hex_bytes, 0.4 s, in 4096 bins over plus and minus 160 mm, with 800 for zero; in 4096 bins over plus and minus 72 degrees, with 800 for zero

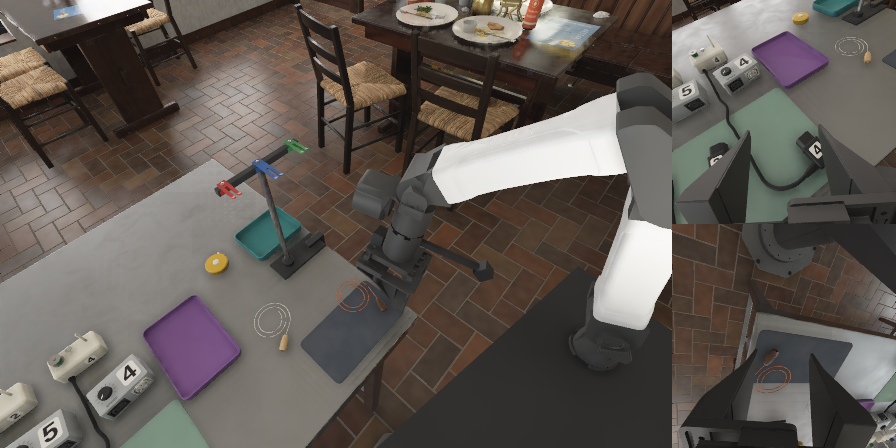R 93 572 293, -22 95 -20, -51 -29 -81, 57. L -271 557 5, -24 57 79, 97 7 25, 75. Camera 651, -5 77 64, 100 6 0

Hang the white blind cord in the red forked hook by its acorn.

66BA559168FF8F641F4B1800800800800800800000
